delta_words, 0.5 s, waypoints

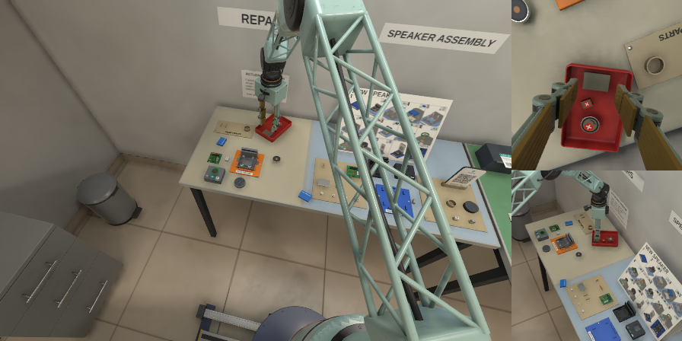R 64 825 879, 0 100 1, -74 -1 67, 62. Base. Camera 901, 0 81 58, 100 0 0

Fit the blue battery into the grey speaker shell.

R left 86 near 24 tipaway 1 cw 27 tipleft 8 B500500500
